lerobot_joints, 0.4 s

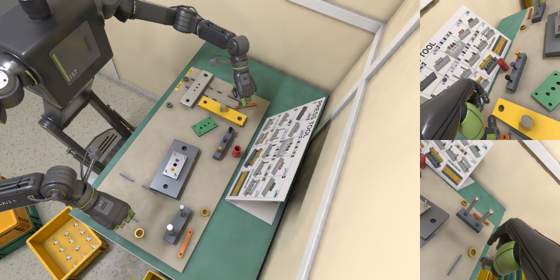R joints 64 78 -63 120 63 -65 40, 460 -328 177, 0 0 -100, 100 8 0, 14, tips 15 26 125, 15 67 125, 6 43 74, -10 41 66, -21 39 60. L joints 52 43 -41 81 71 -69 -18, 584 259 116, 0 0 -100, -77 64 0, 14, tips 17 -26 106, 18 -66 107, 6 -44 73, -10 -40 65, -21 -39 59. Torso joints 474. Base. Camera 719 -380 972, -16 44 -88, 89 46 7
{"right_j1.pos": 64.5, "right_j2.pos": 77.9, "right_j3.pos": -63.3, "right_j4.pos": 119.9, "right_j5.pos": 63.2, "right_j6.pos": -64.5, "right_j7.pos": 40.2, "right_grip.pos": 15, "right_thumb_x.pos": 15.0, "right_thumb_y.pos": 26.0, "right_thumb_z.pos": 124.8, "right_index_x.pos": 14.9, "right_index_y.pos": 67.5, "right_index_z.pos": 125.2, "right_middle_x.pos": 6.1, "right_middle_y.pos": 43.4, "right_middle_z.pos": 73.9, "right_ring_x.pos": -9.7, "right_ring_y.pos": 40.7, "right_ring_z.pos": 66.0, "right_little_x.pos": -20.9, "right_little_y.pos": 38.8, "right_little_z.pos": 59.9, "left_j1.pos": 52.5, "left_j2.pos": 43.4, "left_j3.pos": -40.8, "left_j4.pos": 80.8, "left_j5.pos": 70.9, "left_j6.pos": -69.4, "left_j7.pos": -18.2, "left_grip.pos": 15, "left_thumb_x.pos": 17.0, "left_thumb_y.pos": -25.7, "left_thumb_z.pos": 105.8, "left_index_x.pos": 17.6, "left_index_y.pos": -65.6, "left_index_z.pos": 106.7, "left_middle_x.pos": 6.1, "left_middle_y.pos": -43.9, "left_middle_z.pos": 73.1, "left_ring_x.pos": -10.1, "left_ring_y.pos": -40.4, "left_ring_z.pos": 65.0, "left_little_x.pos": -21.4, "left_little_y.pos": -39.3, "left_little_z.pos": 58.6, "t1.pos": 474.2, "forward.pos": 0.0, "left.pos": 0.0, "turn_left.pos": 0.0}

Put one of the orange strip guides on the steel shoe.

{"right_j1.pos": 64.5, "right_j2.pos": 77.9, "right_j3.pos": -63.3, "right_j4.pos": 119.9, "right_j5.pos": 63.2, "right_j6.pos": -64.6, "right_j7.pos": 40.2, "right_grip.pos": 15, "right_thumb_x.pos": 15.1, "right_thumb_y.pos": 25.4, "right_thumb_z.pos": 124.8, "right_index_x.pos": 14.8, "right_index_y.pos": 66.9, "right_index_z.pos": 125.2, "right_middle_x.pos": 6.0, "right_middle_y.pos": 43.5, "right_middle_z.pos": 73.9, "right_ring_x.pos": -9.7, "right_ring_y.pos": 40.7, "right_ring_z.pos": 66.0, "right_little_x.pos": -20.7, "right_little_y.pos": 38.8, "right_little_z.pos": 60.1, "left_j1.pos": 53.5, "left_j2.pos": 41.5, "left_j3.pos": -38.7, "left_j4.pos": 62.4, "left_j5.pos": 79.4, "left_j6.pos": -69.2, "left_j7.pos": -43.2, "left_grip.pos": 15, "left_thumb_x.pos": 17.2, "left_thumb_y.pos": -26.6, "left_thumb_z.pos": 106.6, "left_index_x.pos": 17.3, "left_index_y.pos": -67.0, "left_index_z.pos": 107.5, "left_middle_x.pos": 6.3, "left_middle_y.pos": -43.6, "left_middle_z.pos": 73.9, "left_ring_x.pos": -10.1, "left_ring_y.pos": -40.3, "left_ring_z.pos": 66.3, "left_little_x.pos": -21.3, "left_little_y.pos": -39.7, "left_little_z.pos": 59.7, "t1.pos": 474.2, "forward.pos": -0.2, "left.pos": 0.1, "turn_left.pos": 0.0}
